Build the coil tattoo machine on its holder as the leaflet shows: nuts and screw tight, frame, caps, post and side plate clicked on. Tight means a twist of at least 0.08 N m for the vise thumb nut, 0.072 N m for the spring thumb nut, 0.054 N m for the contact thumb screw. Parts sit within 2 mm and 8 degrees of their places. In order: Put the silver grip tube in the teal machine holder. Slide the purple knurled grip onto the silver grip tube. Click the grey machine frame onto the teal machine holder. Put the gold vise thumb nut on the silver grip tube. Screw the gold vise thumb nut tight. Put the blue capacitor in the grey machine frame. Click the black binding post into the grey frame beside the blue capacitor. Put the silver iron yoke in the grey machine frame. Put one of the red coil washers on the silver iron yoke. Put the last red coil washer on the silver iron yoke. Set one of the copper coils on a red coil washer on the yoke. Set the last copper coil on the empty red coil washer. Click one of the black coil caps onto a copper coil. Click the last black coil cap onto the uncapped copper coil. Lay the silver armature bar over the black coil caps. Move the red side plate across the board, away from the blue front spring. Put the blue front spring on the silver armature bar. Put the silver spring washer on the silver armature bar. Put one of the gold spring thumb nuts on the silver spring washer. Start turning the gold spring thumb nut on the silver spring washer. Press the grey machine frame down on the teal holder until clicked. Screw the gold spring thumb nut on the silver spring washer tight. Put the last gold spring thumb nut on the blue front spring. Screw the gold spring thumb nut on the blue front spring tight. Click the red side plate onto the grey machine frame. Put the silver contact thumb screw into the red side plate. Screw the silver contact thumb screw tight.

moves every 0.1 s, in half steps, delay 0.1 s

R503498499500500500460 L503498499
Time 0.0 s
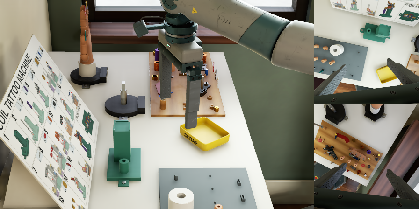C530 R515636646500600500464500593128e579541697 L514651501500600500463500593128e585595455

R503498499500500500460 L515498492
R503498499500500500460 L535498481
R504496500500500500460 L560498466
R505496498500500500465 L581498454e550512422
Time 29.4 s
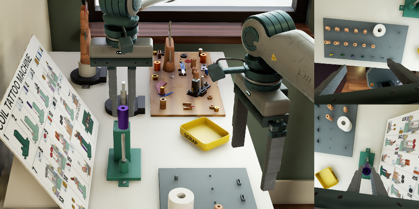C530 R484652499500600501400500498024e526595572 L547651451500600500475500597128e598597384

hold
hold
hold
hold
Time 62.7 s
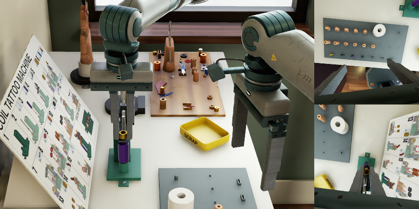C530 R484664495500600500400500499018e527596569 L547651451500600500475500597128e598597384

R501502512500504500500
R501502512500532500500
R501502512500564500500
R502502510500586500500
R504502511501592498500
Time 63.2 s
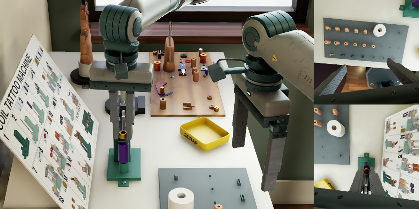C530 R483664495500600499401500515018e527597570 L547651450500600500475500597128e598597384

R504502511503594499500
R507502510503588499500e502506490
R507502510503550499500
R507502508501508498500
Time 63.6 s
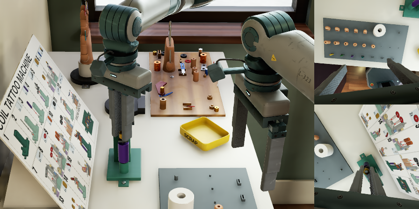C530 R483664496499600499424500565018e528599570 L547651451500600500475500597128e598597384

R507502508501478498500
R507502508501466498500
R507502508503462499500
R507502508504458497510
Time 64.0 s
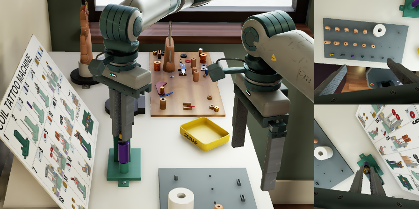C530 R483664496499600499422500563018e527599571 L547651451500600500475500597128e598597384

R507502510504436497504
R504500506501412498500
R502496501500394500500
R502498501500388500500e498486495
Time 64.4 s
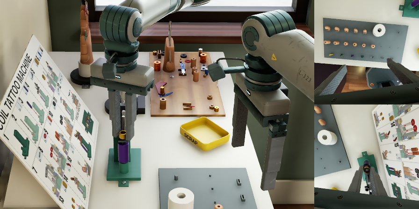C530 R484665497500600500405500531022e527598571 L547651451500600500475500597128e598597384

R502498501500388500500
R502496501500388500500
R504498502500388500500
R504498502500400500500
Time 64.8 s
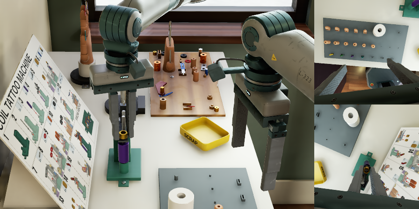C530 R484665497500600500407500463022e527596571 L547651451500600500475500597128e598597384

R501498503500470500500
R501498503500548500493e502498496
R501498503499602502500
R501498503499622502500
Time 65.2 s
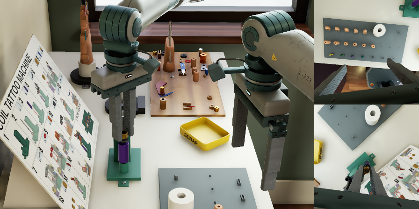C530 R484665497500600500420500440022e527595570 L547651451500600500475500597128e598597384

R504496502500626500500
R504498502498626499500
R502498501500626500500
R502498501500620500500e506512492
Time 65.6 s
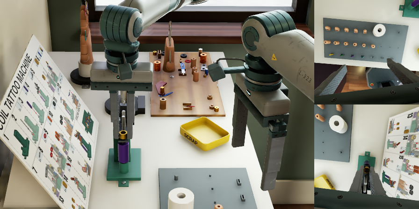C530 R484665497500600500401500512018e527597571 L547651451500600500475500597128e598597384

R502498501500584500495
hold
R502498501500514500500
hold
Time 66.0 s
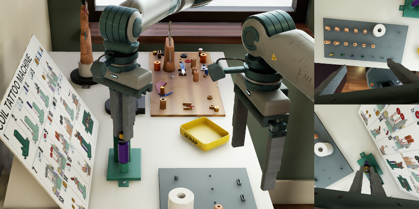C530 R484665497500600501422500562018e527599570 L547651451500600500475500597128e598597384

hold
R502498501498456499510
R502498501498412499504
R501498503500382500500e498484499
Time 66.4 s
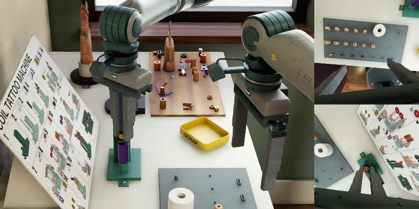C530 R484665497500600500419500559028e527599570 L547651451500600500475500597128e598597384

R500498504499374502500
R503496504499374502500
R503496504500374500500
R504498502500372500500
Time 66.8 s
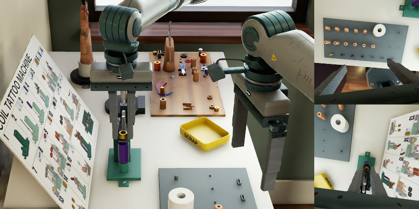C530 R483665497500600500401500488022e527596571 L547651451500600500475500597128e598597384

R502498501500386500500
R502498501500454500500e501494494
R501498503500534500493
R501498503500588500500
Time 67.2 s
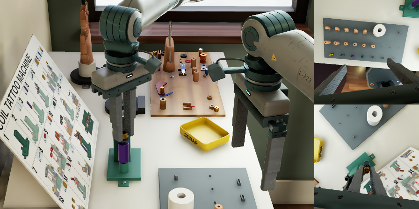C530 R484665497500600500428500431022e527595571 L547651451500600500475500597128e598597384

R501498503499608502500
R501498503500614500495e503508493
R501498503500614500500
R501498503500614500500
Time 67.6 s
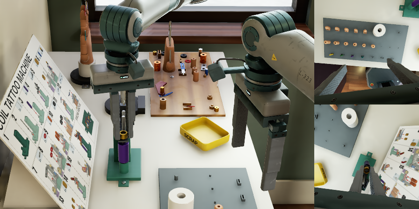C530 R484665497500600500401500483018e527597571 L547651451500600500475500597128e598597384

R501498503500612500500
R501498503499612502500
R501498503499600502500e503508495
R501498503500536500500
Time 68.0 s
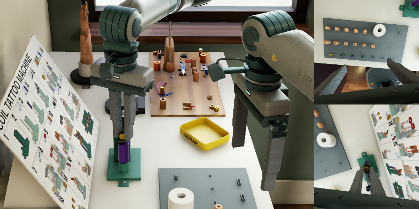C530 R484665497500600500414500551018e527599570 L547651451500600500475500597128e598597384

R501498503500462500510
R501498503500410500504
R503498504500392500500
R504498502500388500500
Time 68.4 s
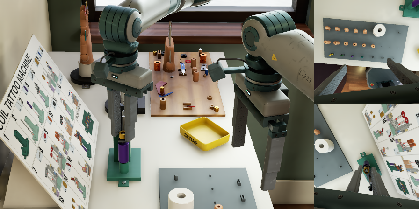C530 R483665497500600500412500547022e527598570 L547651451500600500475500597128e598597384

R504496502500386500500e498484499
R502496501500386500500
R501496503500386500500
R504498502498388499500
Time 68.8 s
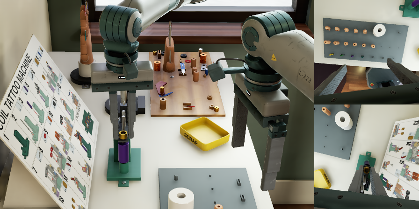C530 R483665497500600501402500479022e527596570 L547651451500600500475500597128e598597384

R502498501498400499500
R501498503499466502500
R501498503499538502493e500498496
R504498502500590500500
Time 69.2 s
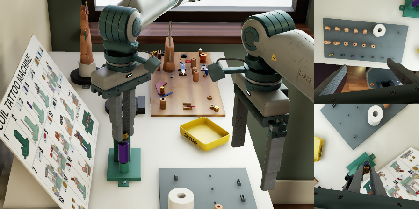C530 R484665497500600500428500431022e527595571 L547651451500600500475500597128e598597384

R501498503500608500500
R501498503500612500500
R501498503500614500495
R501498503500614500500
